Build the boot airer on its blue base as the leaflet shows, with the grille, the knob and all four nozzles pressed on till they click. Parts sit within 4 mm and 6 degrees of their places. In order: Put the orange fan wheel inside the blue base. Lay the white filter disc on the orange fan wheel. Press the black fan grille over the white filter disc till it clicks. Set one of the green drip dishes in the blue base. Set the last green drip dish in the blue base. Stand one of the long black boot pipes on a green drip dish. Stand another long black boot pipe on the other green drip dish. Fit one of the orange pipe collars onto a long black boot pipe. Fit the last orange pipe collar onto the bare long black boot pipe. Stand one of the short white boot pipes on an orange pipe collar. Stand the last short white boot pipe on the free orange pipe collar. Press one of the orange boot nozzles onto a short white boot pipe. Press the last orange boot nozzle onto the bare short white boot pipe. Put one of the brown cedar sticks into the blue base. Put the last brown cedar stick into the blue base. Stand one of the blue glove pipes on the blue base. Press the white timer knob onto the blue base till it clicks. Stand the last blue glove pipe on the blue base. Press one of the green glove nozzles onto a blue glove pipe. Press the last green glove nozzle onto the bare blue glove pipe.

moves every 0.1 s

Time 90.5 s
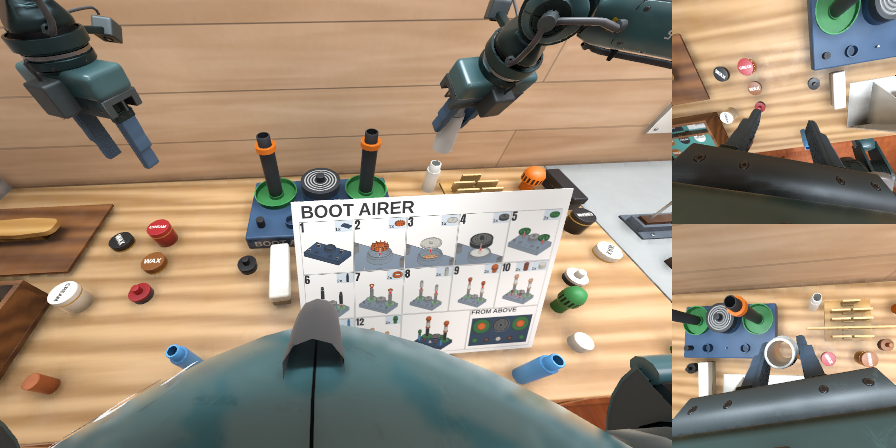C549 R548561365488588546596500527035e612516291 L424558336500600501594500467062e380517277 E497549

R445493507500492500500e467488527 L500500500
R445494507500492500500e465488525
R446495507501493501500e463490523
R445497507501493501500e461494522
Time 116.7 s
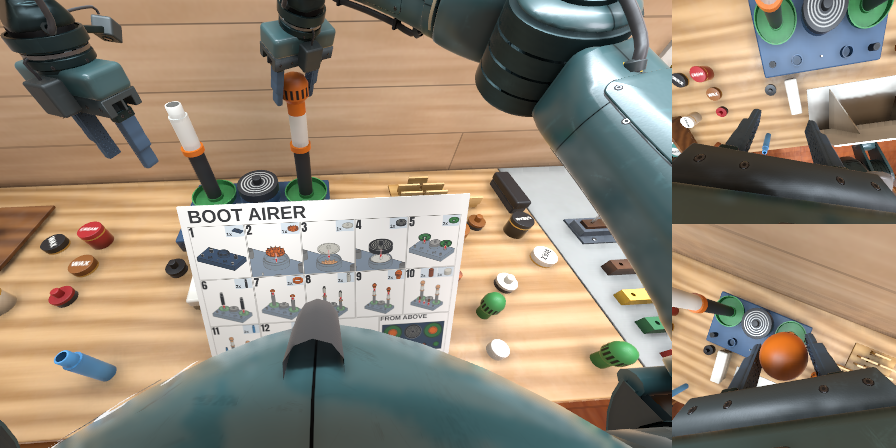C549 R480557384479594527579500561062e543516315 L424558336500600500594500467062e380517277 E497549

R500492499
R500478499
R500465499
R502462498500499499500
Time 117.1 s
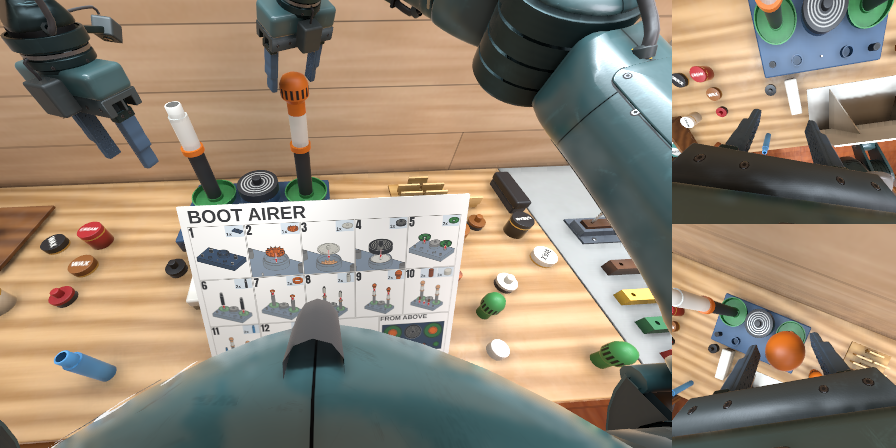C549 R480548384479594527579500561070e540512313 L424558336500600500594500467062e380517277 E497549

R504469496500496500500
R511488493501492501500
R519507489501487501500
R523523485501484502500e557506508
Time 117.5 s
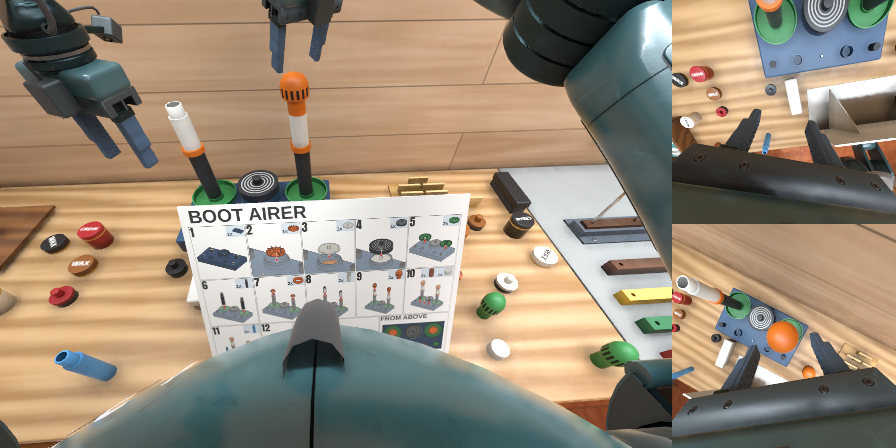C549 R485542381475593526571500570070e548509313 L424558336500600500594500467062e380517277 E497549

R523533482502483502500
R524539481502482502500
R524542482501481502500
R524544482500482502500
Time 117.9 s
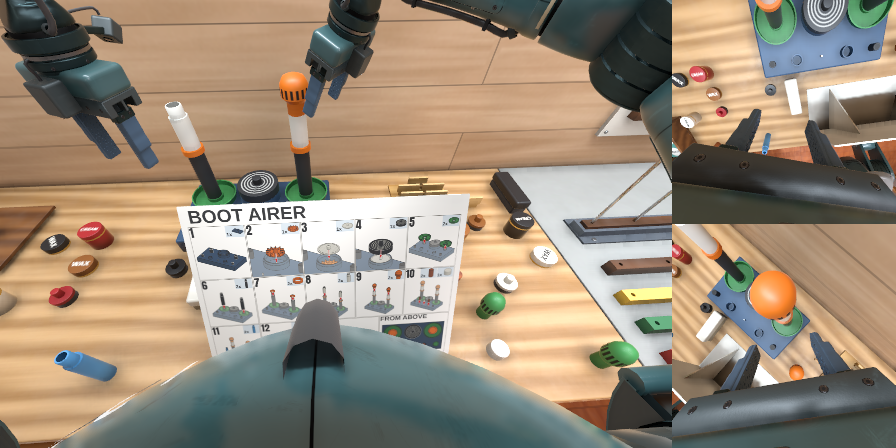C549 R495558373466592521550499587070e572517314 L424558336500600500594500467062e380517277 E497549

R523545482500482502500
R523544482501483503500
R523545483501483503500
R523546484500483502500
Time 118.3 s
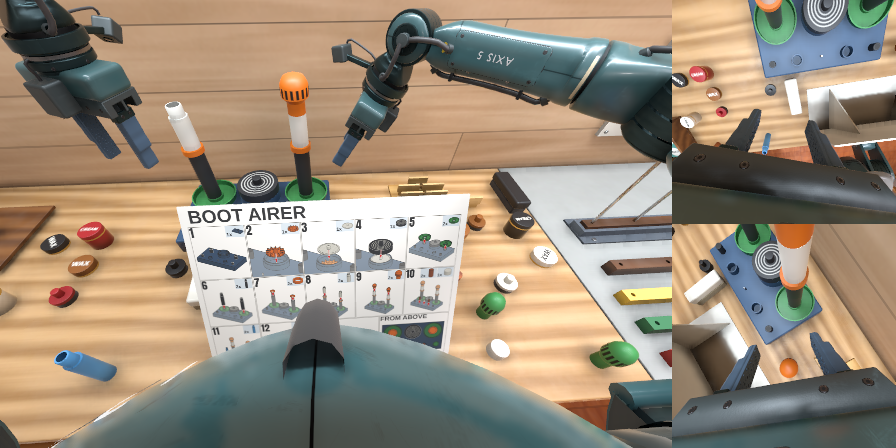C549 R505578365458590512525499597070e587530312 L424558336500600500594500467062e380517277 E497549

R522546484500484502500
R521546484500485502500
R521545484500485502500
R518540487500487502500
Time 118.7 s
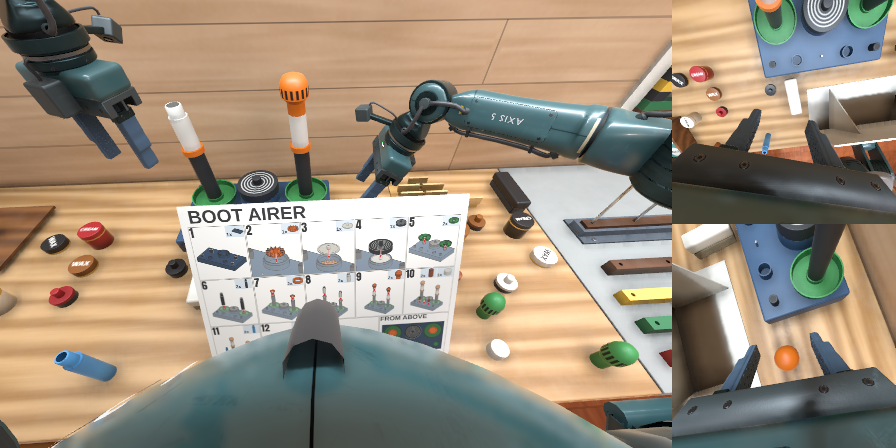C549 R515599357453589501502500600070e596542307 L424558336500600500594500467062e380517277 E497549

R514532490500490501500e507515494
R507519494500494501500e503507497
R503507498
hold
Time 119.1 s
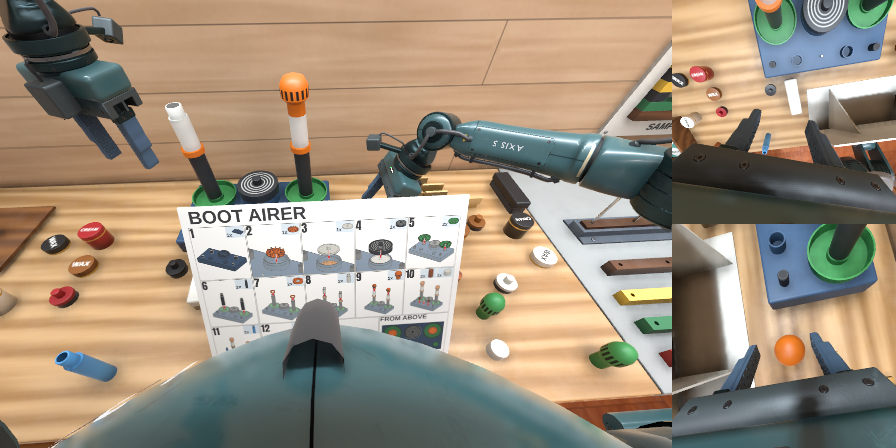C549 R519608354452588496491500600070e598546305 L424559336500600500594500467062e380517277 E497549

hold
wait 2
R499499500
R499499501
hold
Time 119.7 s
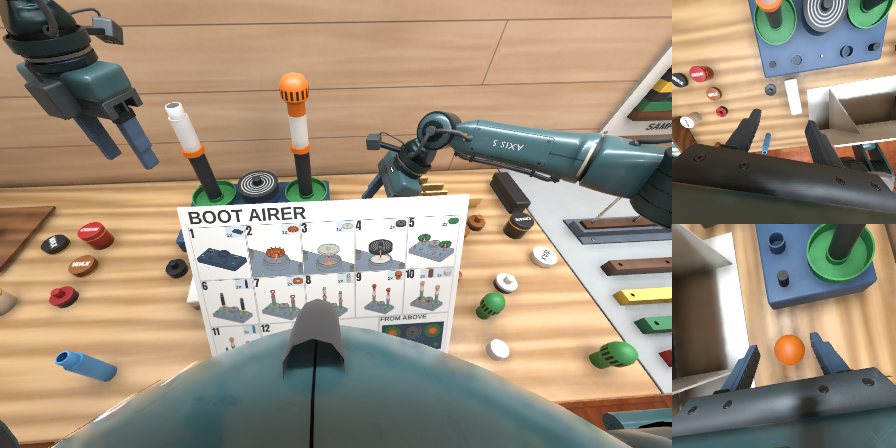C549 R519608355452588496492500600070e598546305 L424559336500600500594500467062e380517277 E497549

hold
hold
R500511501
R501523501
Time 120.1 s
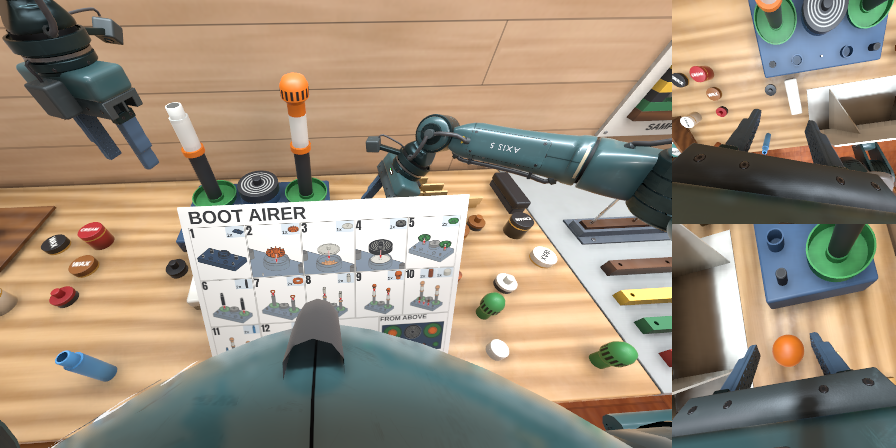C549 R519611355452588496491500600070e598547306 L424559336500600500594500467062e380517277 E497549

R501530501
R501531501
R500528500
R500522500500500500460
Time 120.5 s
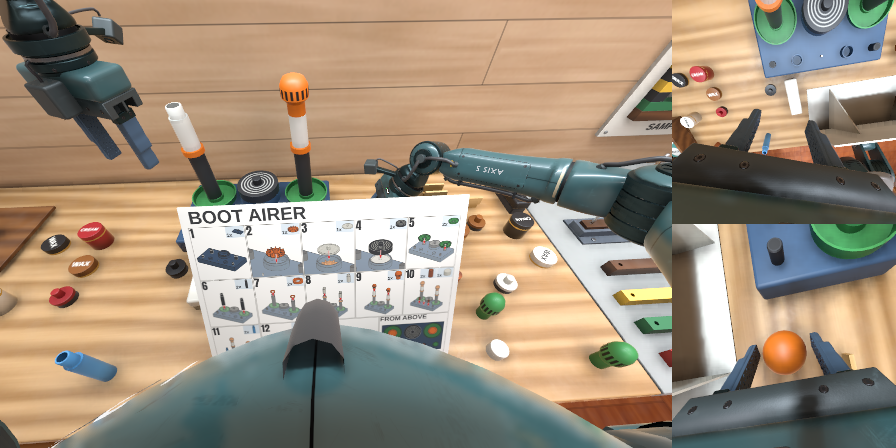C549 R519623355452588496491500600070e596553305 L424559336500600500594500467062e380517277 E497549

R500512500500500500460
R500505500500500500460
R500500501500500500460
R500500500500500500460
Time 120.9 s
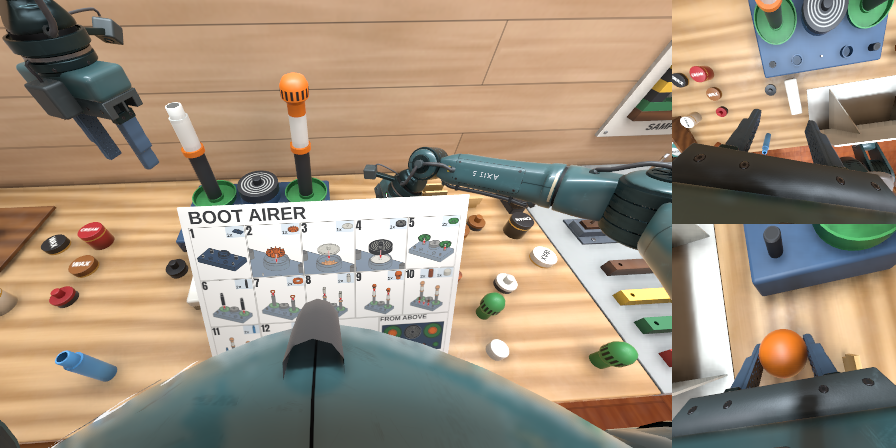C549 R519626355452588496491500600053e595555305 L424559336500600500594500467062e380517277 E497549

R500500500500501500490
R500500500500501500490
R500500500500500500490
hold
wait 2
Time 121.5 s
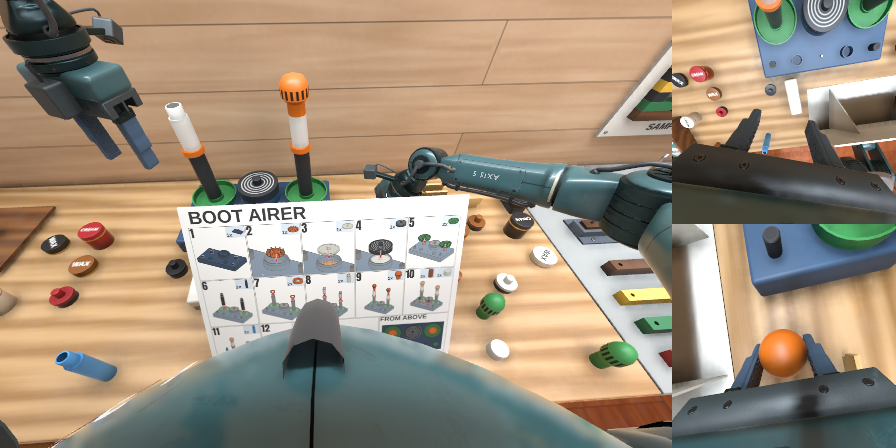C549 R519626355452588496492500600053e595555305 L424559336500600500594500467062e380517277 E497549

R498481500500502500505
R495462500500505500500
R490453500500510499500
R485452499500515500500e504471503
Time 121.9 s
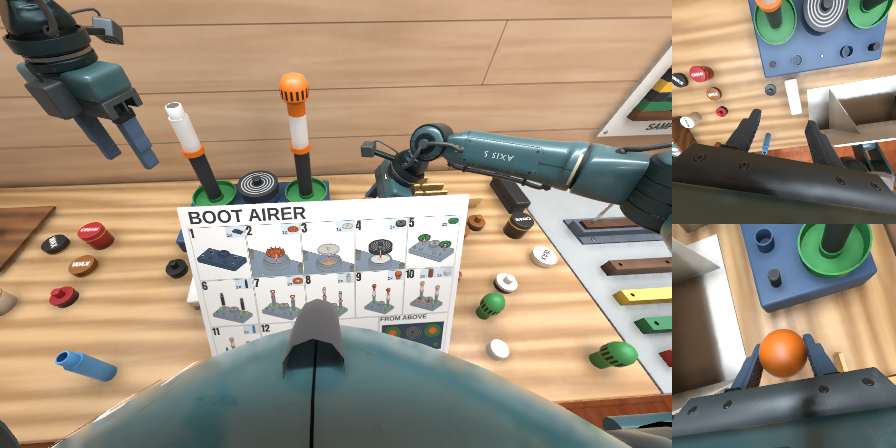C549 R515610355452588502503500600053e597548306 L424559336500600500594500467062e379517277 E497549

R483453500500518500500
R483457500499518500500
R483459499499518500500
R483460500500519500500
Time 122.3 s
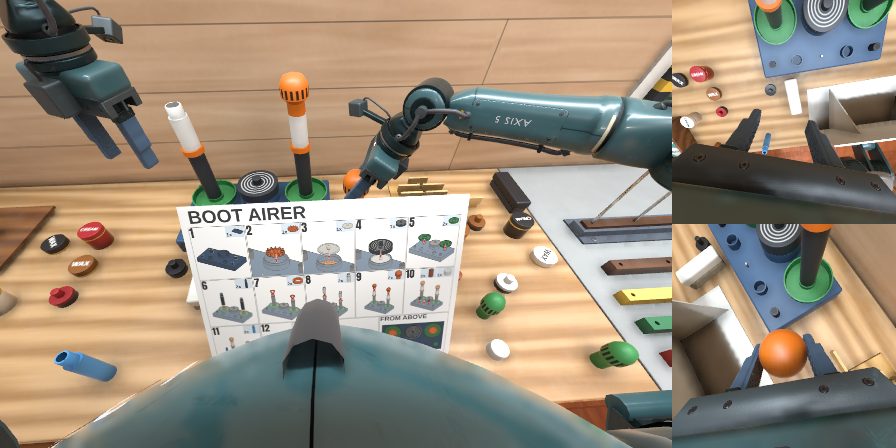C549 R508590355455588515531500595053e597536307 L424558336500600500594500467062e380517277 E497549

R482462500500519500500
R482463500499519500500
R483464500500519501500
R484465499500518500500
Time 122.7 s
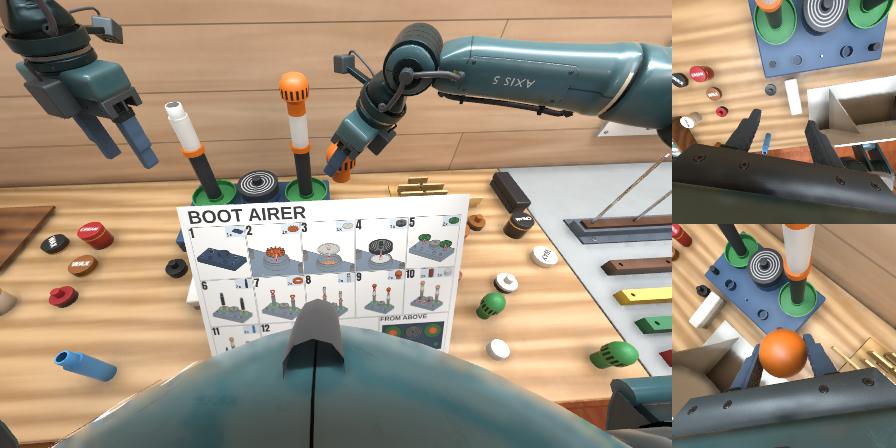C549 R500574355461588527556500583053e592526309 L424558336500600500594500467062e380517277 E497549

R484466499500518500500
R484467500500519500500
R486475500500516500500e480477502
R489482500500512500500
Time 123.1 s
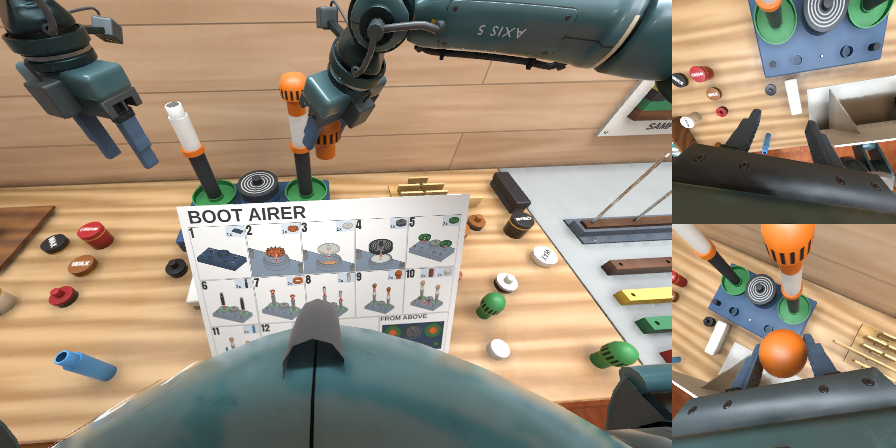C549 R494561355469588536575499566053e583515311 L424558336500600500594500467062e380517277 E497549

R494491500500507500500
hold
hold
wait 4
R501501500
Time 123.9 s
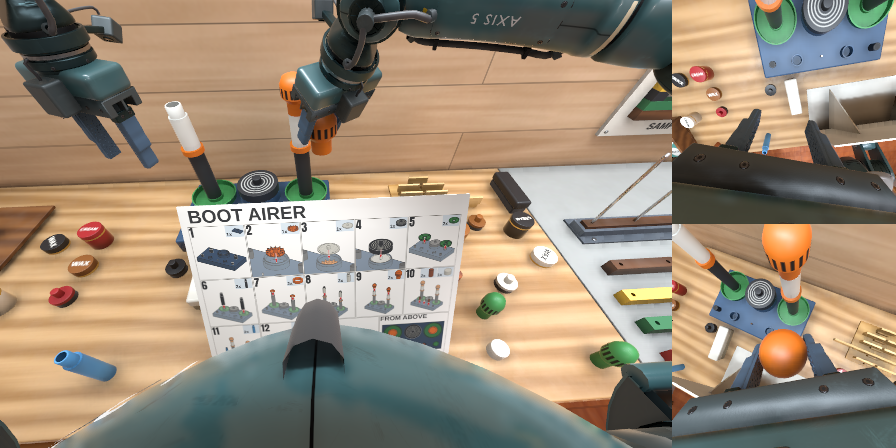C549 R493560355470588538578499563053e580513311 L424558336500600500594500467062e380517277 E497549

hold
hold
hold
hold
B499504500
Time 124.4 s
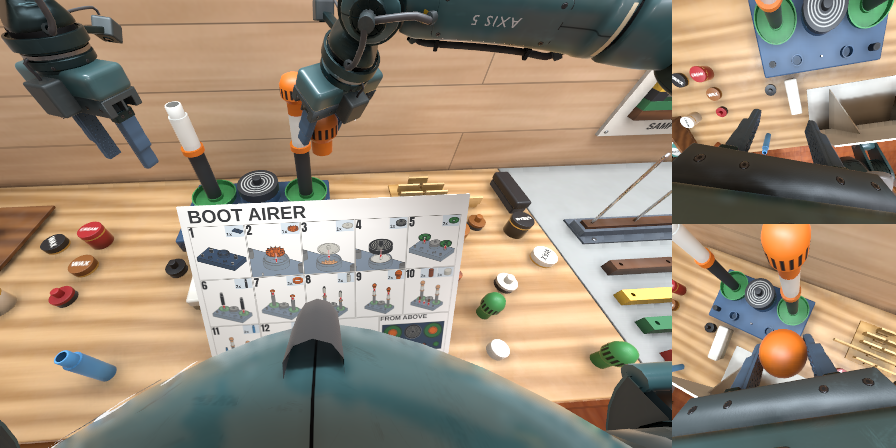C549 R493560355470588538578499563053e581513311 L424558336500600500594500467062e380517277 E497549

B498509500
B497515500
B497520500
B496524500
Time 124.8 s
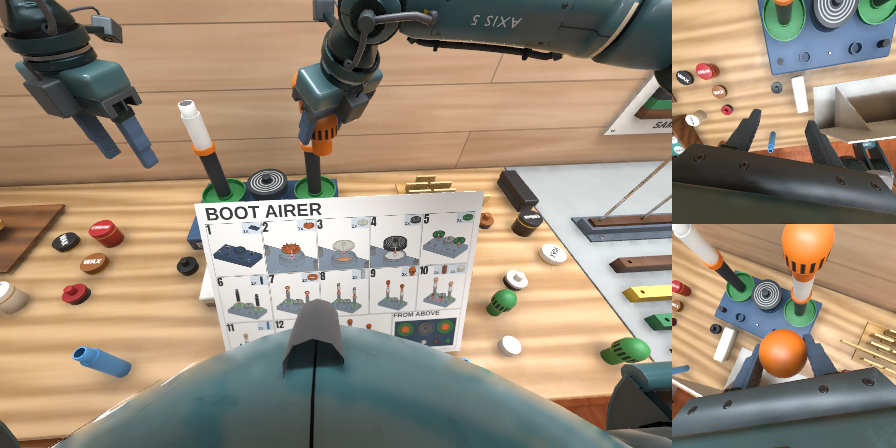C549 R493560355470588538578499563053e582513311 L424558336500600500594500467062e381517277 E497549

B495527501
B495530501
B494533500
B494535500
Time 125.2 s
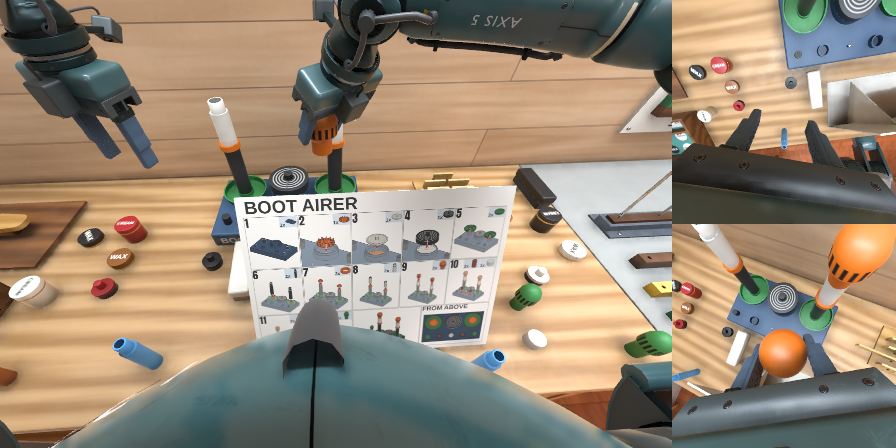C549 R493560355470588538578499563053e583513311 L424558336500600500594500467062e382517277 E497549

B494536500
B494536501
B493536501
B493535500
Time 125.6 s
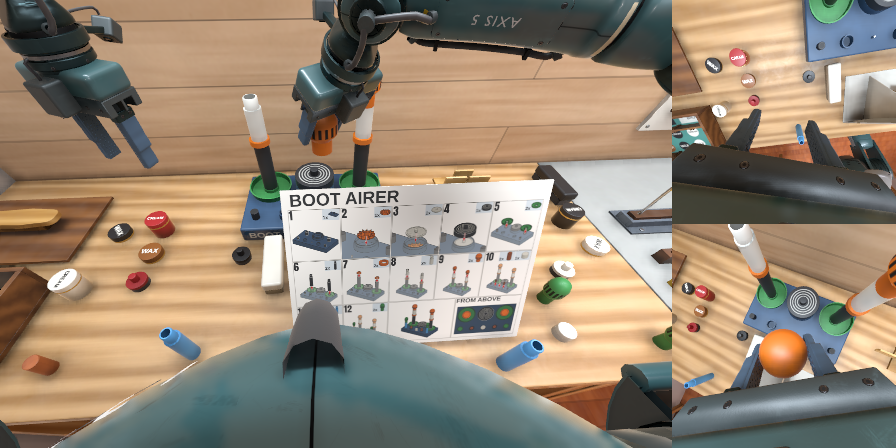C549 R493560355470588538578499563053e583513312 L424558336500600500594500467062e382517277 E497549

B494534500
B495532500
B495529501
B496525501
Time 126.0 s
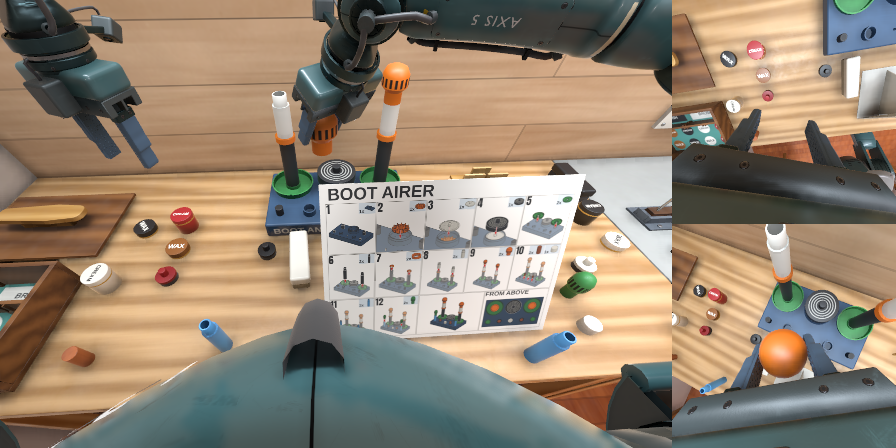C549 R493560355471588538578499563053e582513311 L424558336500600500594500467062e381517277 E497549

B496521500
B497517500
B498512500
B499508500
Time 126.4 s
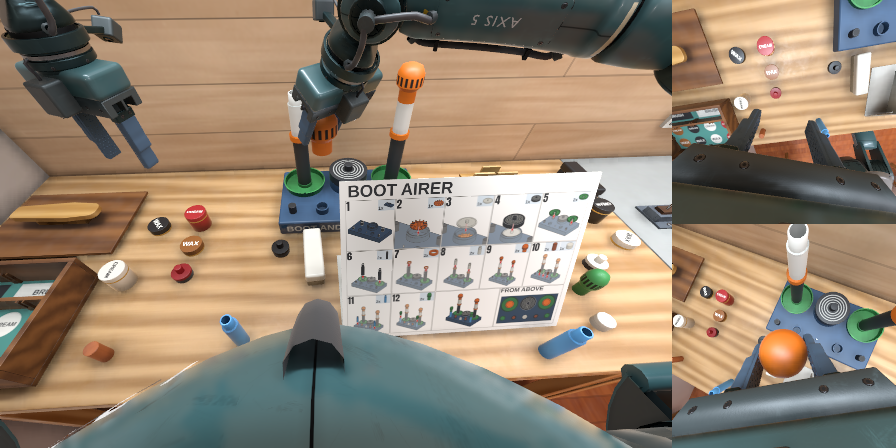C549 R493560355471588538578499563053e581513311 L424558336500600500594500467062e380517277 E497549

hold
hold
hold
hold
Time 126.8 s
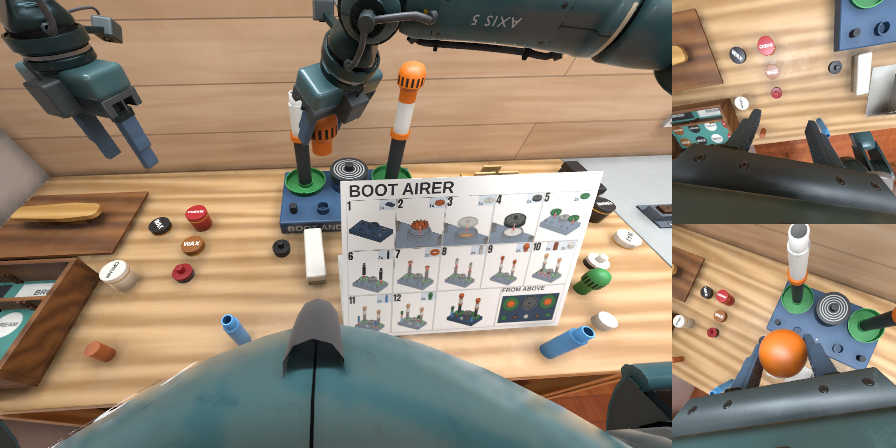C549 R493560355470588538578499563053e581513311 L424558336500600500594500467062e380517277 E497549

hold
R500499500 L500499500
R500495500e500495500 L500495500e500495500
R500487500e500487500 L500487500e500487500
R500479500e500480500 L500480500e500481500
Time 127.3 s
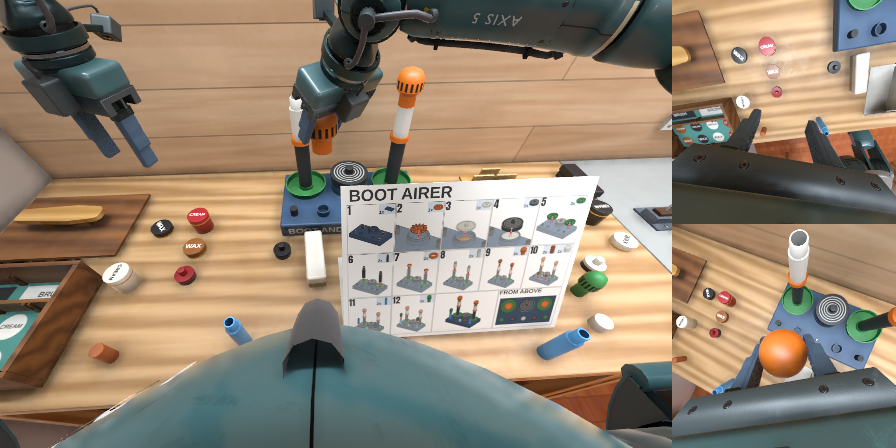C549 R493559356470588538578499563053e581514311 L424558336500600500594500467062e380518277 E497549

R500475500e500477500 L500475500e500478500
R500474500e500476500 L500474500e501476500
R500475500e500477500 L500476500e501477500
R500479500e500479500 L500479500e500479500
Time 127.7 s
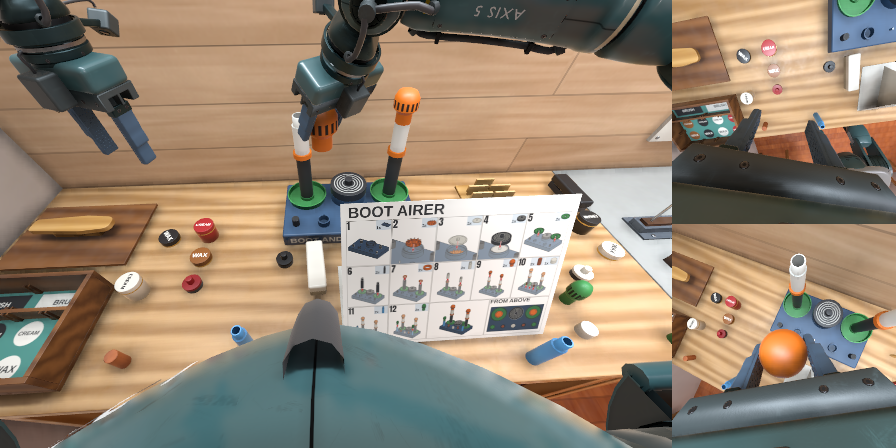C549 R493558356470588538578499563053e581514311 L424556336500600500594500467062e380517277 E497549

R500481500e500480500 L500480500e500480500
R500483500e500481500 L500483500e500481500
R500489500e500485501 L500490500e499485499
hold
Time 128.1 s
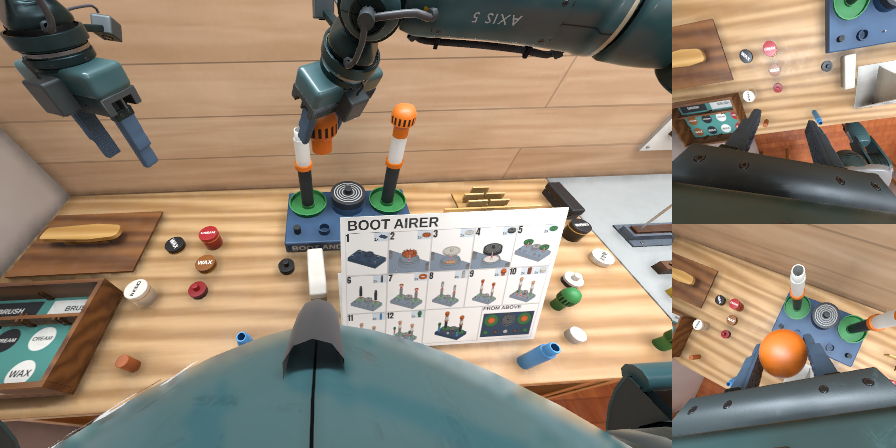C549 R493560356470588538578499563053e581514311 L424558336500600500594500467062e380517277 E497549

R500500500 L500500500
hold
hold
hold
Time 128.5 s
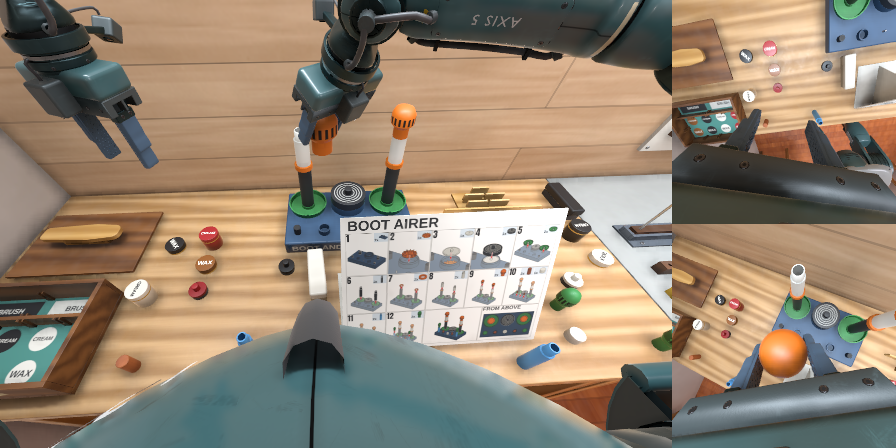C549 R493560356470588538578499563053e581513311 L424558336500600500594500467062e380517277 E497549

R496497509500504500500 L495509491501500500495
R492495520500509501500 L490521482502500499500
R487499530500513501500 L485532476503500499495
R485505537500516500500 L484538473503500499495
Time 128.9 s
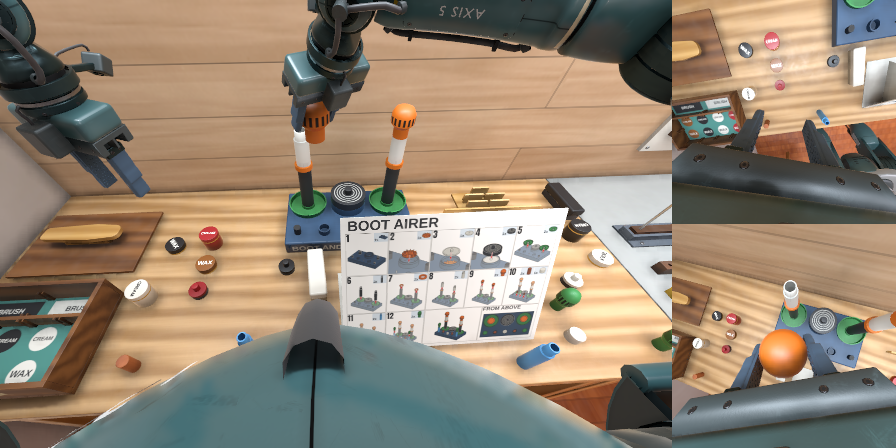C549 R489559366476588541586500550053e574513313 L419569328501600504594501467052e374522269 E497549

R485510541500518500500 L484542473503500499495
R485512541501518500500 L484542473503501499495
R487512534501515500500 L485542472502501499495
R491511525501511500500 L485542473502500498495
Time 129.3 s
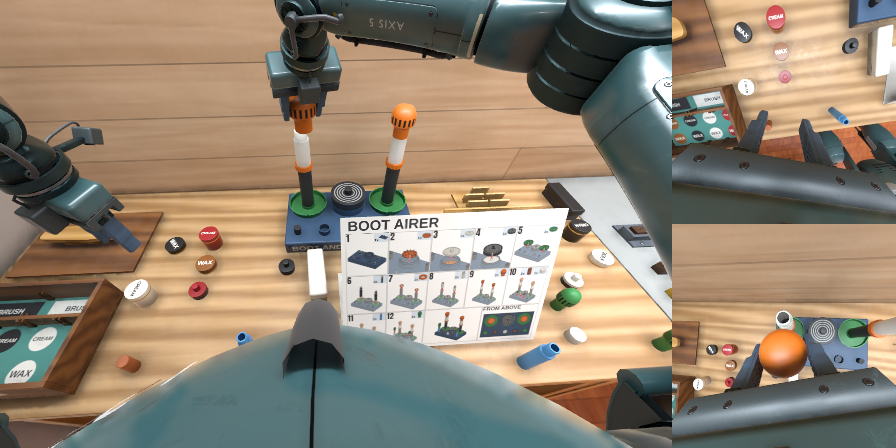C549 R484564381487588546596500528053e556516316 L412588316503600508594500466042e367531253 E497549

R496508514501506500500 L485542473503500498495
R498505505 L485543473503500499500
L485543473503500499500
L485543473503500499500
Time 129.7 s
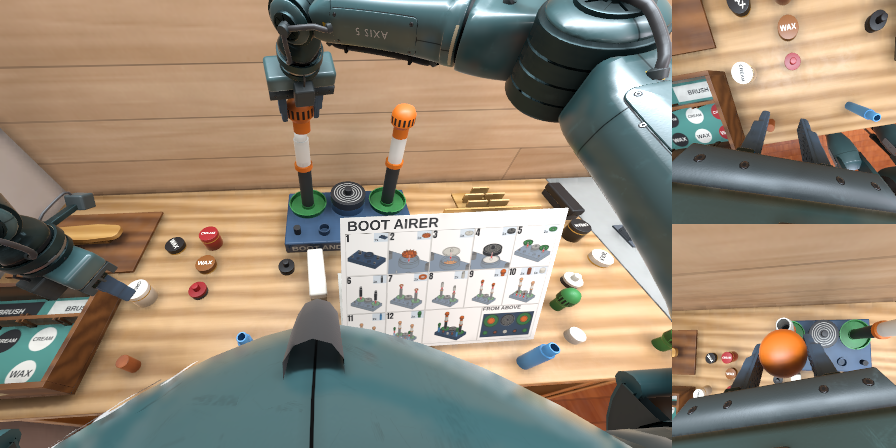C549 R483566384488588547597500525053e552518316 L405607304505599512594500466040e364537237 E497549

L485543474503500499500
L485543474503500499500
L486543474503501499500e503502478
L486542475e503502483
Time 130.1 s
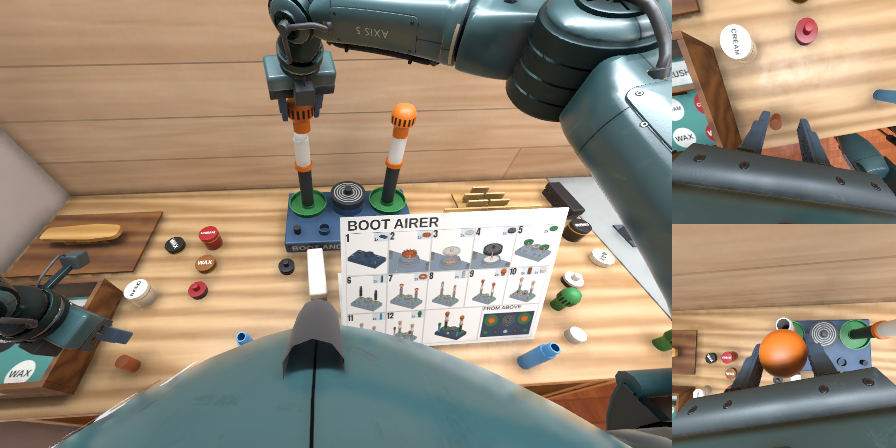C549 R483566384488588547597500525053e552518316 L399625293506598517594500465040e365537225 E497549

L488536479502500500500e502500491
L491528485e500497498
L495516491501500499500e499497501
L499506497
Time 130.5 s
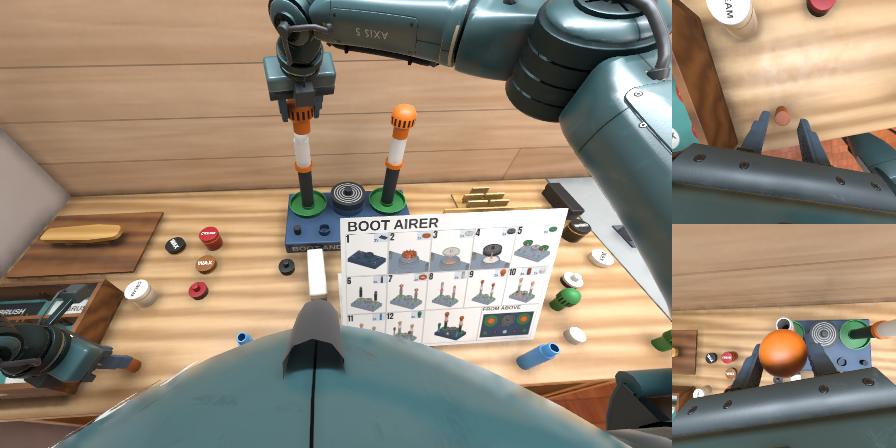C549 R483567384488588547597500525053e552518316 L396636287507598519594500465040e365537223 E497549

hold
hold
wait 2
L500499501
hold
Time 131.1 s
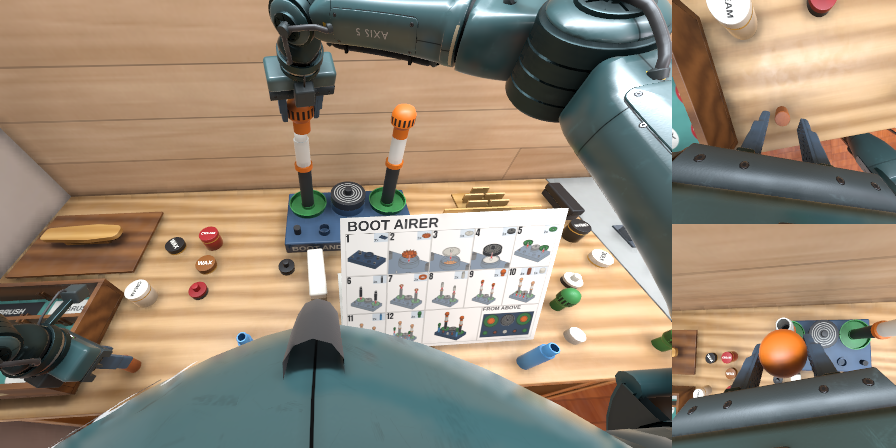C549 R483567384488588547597500525053e552518316 L396636288507598519594500465040e365537223 E497549

hold
hold
R498502508500500500490 L500511500
R496504516 L500522500
R494507520 L500525500
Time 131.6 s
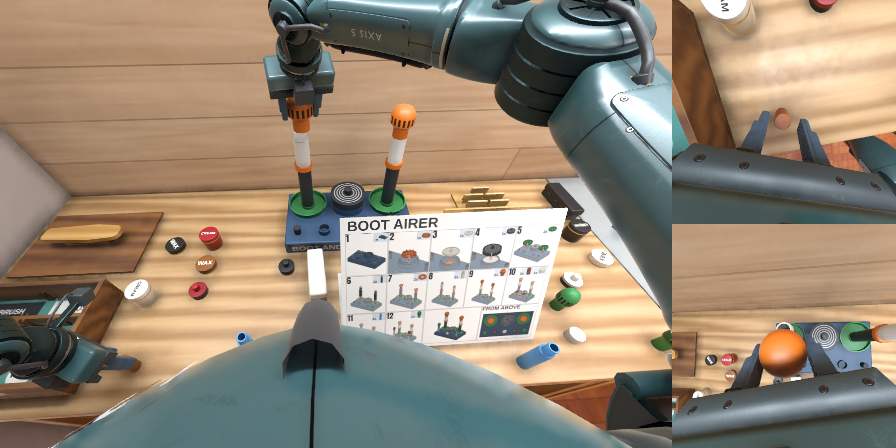C549 R482567387488588547597500525053e548520316 L396641288507598519594500466040e365538227 E497549

R494508521 L500520500500500501481
R495507517 L500512500
R497508511 L500505500
R499509506
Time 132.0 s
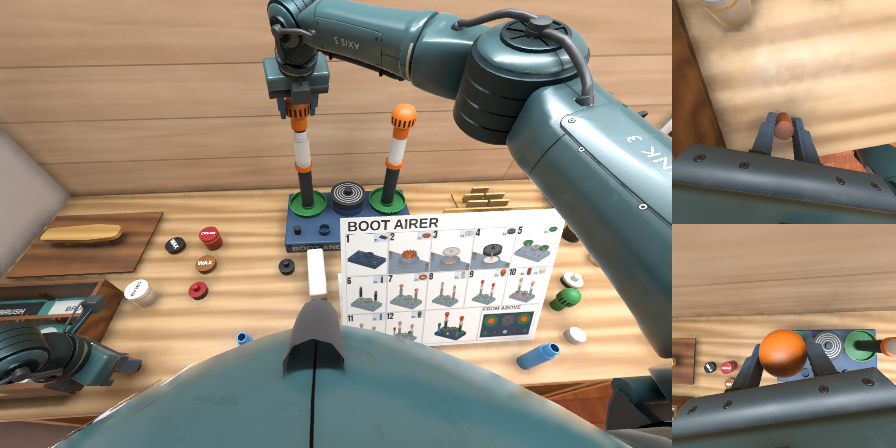C549 R480571394488588546597500525053e540524316 L396647288507598519594500465023e365539232 E497549

R500510502
R500510501
R500510500 L500501499500500500497
R500507500
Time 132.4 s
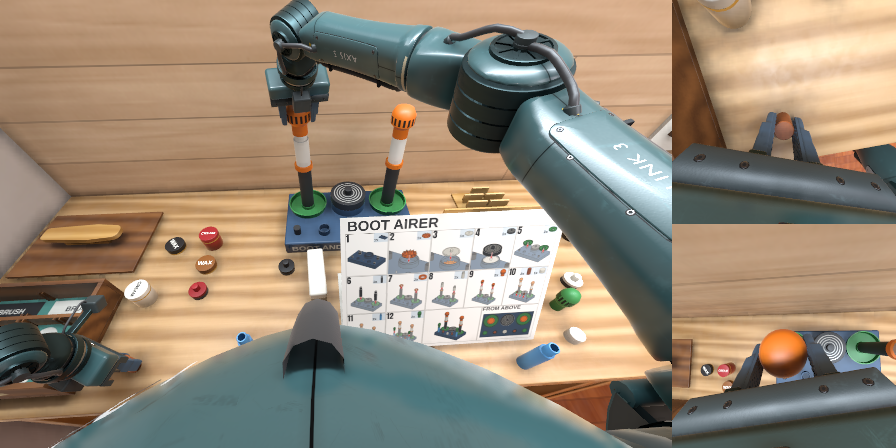C549 R480575395488587547597500525053e540526316 L396647288507598519594500466023e364539232 E497549

hold
R500504500
hold
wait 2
R500507500
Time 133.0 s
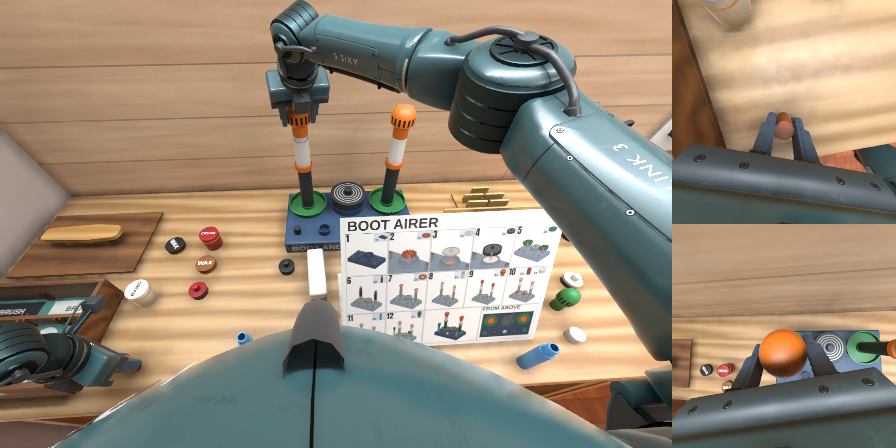C549 R480575395488587547597500525053e540526316 L396647288507598519594501466023e364539232 E497549

R500512500
R499514501
R499515502499500500500
R499519502
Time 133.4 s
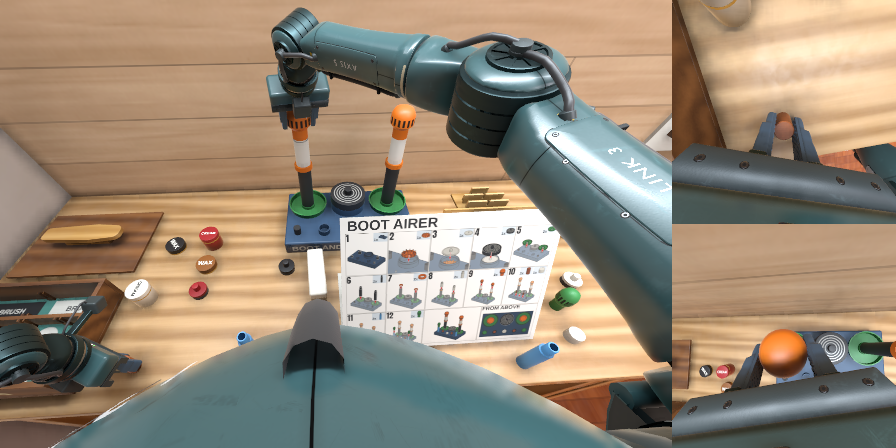C549 R480578396488587548597500525053e539528317 L396647288507598519594501466023e364539233 E497549

R500520502
R500518502
R500517502
R500511500
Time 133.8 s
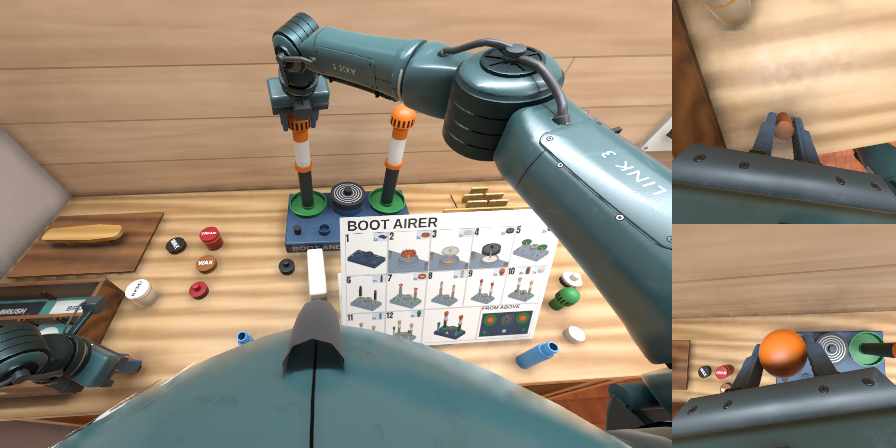C549 R480579396488587548597500525053e539529317 L396647288506598519594501466023e364539233 E497549

R500504499
R500503499
hold
hold
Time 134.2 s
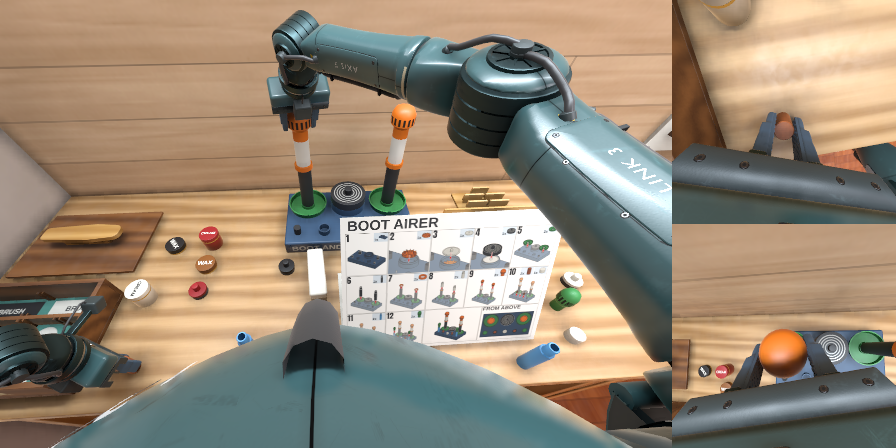C549 R480578395488587547597500525053e540528316 L396646288507598519594500466023e364539232 E497549

R500502500
R500502500499500500517 L500499502500500500495
R500501500 L502492503
R500499500 L506483506
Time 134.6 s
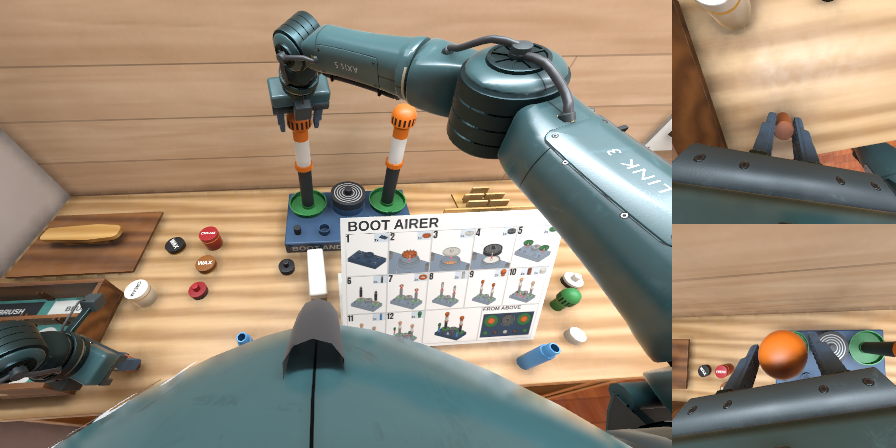C549 R480579395488588547597500525070e540528316 L397644288507598519594500466023e365539231 E497549

R500496499 L518482516
R500492499 L530486526
R500478501 L538489532
R501463501500500500495 L540490533
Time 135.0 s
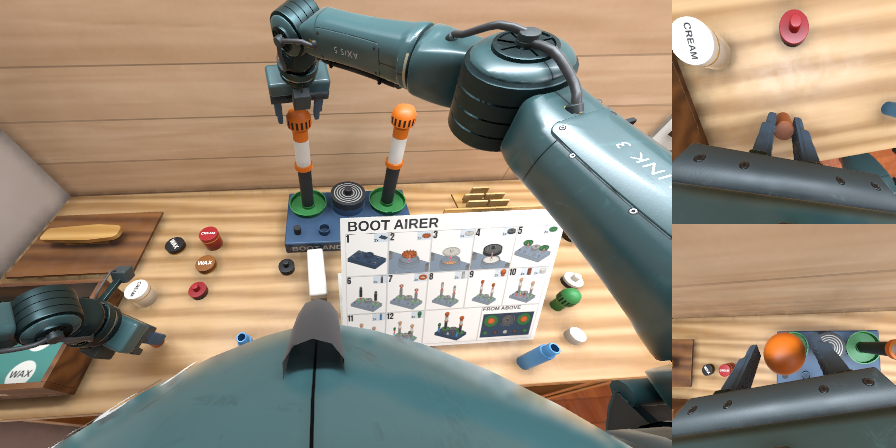C549 R480571395488588547597500525069e540526316 L410638299507598518594500465023e365540241 E497549

R506458500500499500500 L540491533
R515460501501497500495 L540492533
R530467503502494501500 L541492534
R544475504503492501495 L542492534
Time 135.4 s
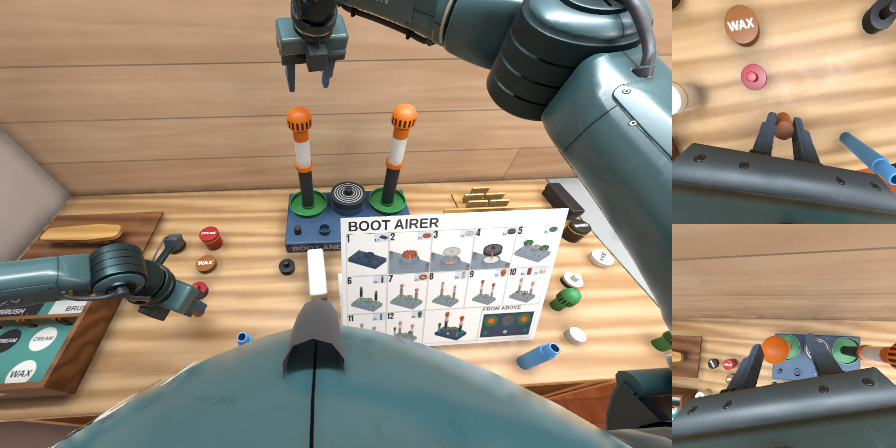C549 R490555396484587548595500531055e547517316 L428634314507598518594500465023e370544262 E497549

R552482504504491501500 L542492534501500500500
R552487502503490501495 L541493534
R553492501503490502500 L540493534e529501543
R553495501503490502495 L540493534
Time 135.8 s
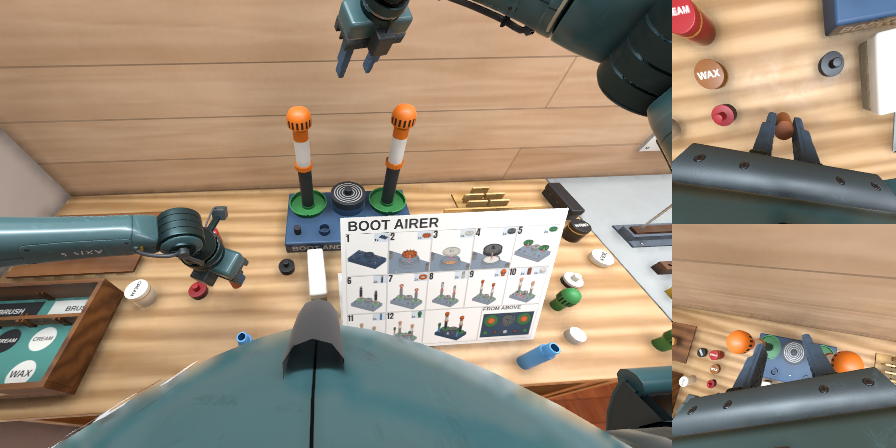C549 R513550397475583549590500545045e572516314 L447631329507598519594500465023e382546282 E497549

R555498500502490501500e548505487 L541493534
R553500498502490501495 L541494533
R553502496502490501500 L541494533
R553505495502491501500 L541494533
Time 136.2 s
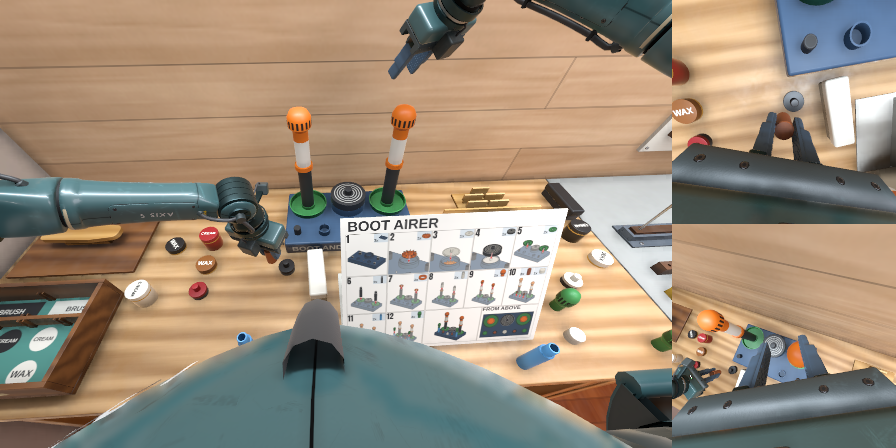C549 R536550395467581548582500558040e592520308 L465629343507598518594500465023e398547297 E497549

R553507495501491501500 L541494534
R553509493501490501500 L541495534
R552511492501491501500 L540496534
R551514490501491501500 L539496533
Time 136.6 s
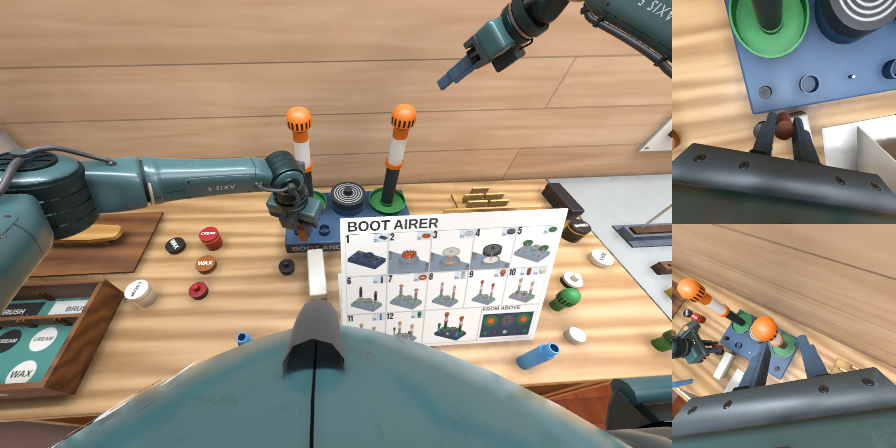C549 R560555392459580544573500568040e606526300 L483626358507598518594500465023e417550307 E497549

R550516488500491500500 L533497527
R550518486500492500500 L525500520
R547521485500492499500 L514501512
R546524483499492499500 L505500505
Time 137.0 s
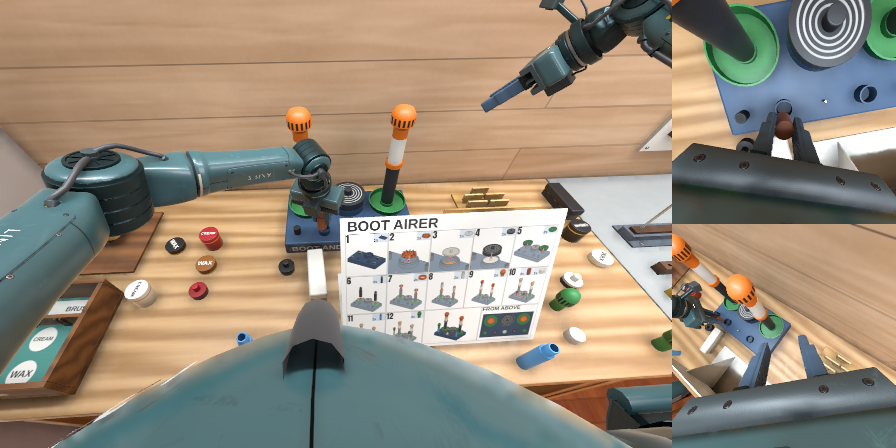C549 R581564385454580538563500577040e615532291 L492626366507598519594500465023e432551310 E497549

R545526481499493499500 L500500502
R542528479499493498500 L500500501
R540531477499493497500
R537534476498494497500
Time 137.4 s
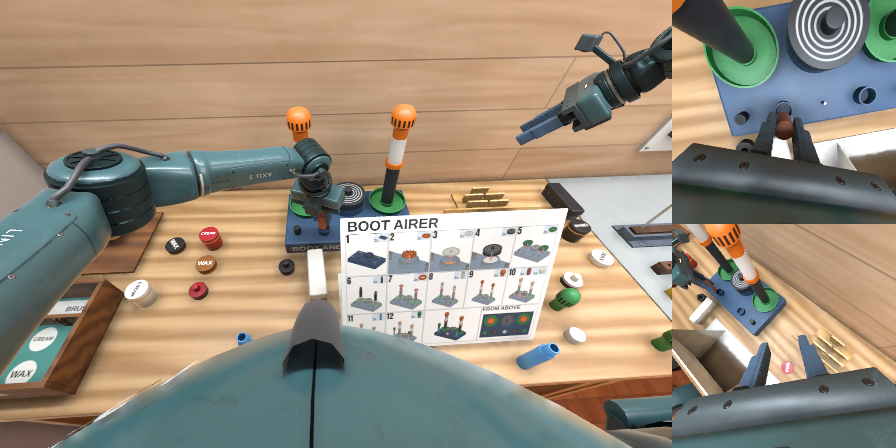C549 R600576375452582532555500583040e621537284 L493626366507598519594500465023e433551310 E497549

R535536474498495497500
R531538473498496496500
R527540471497497496500
R523541470497497495500
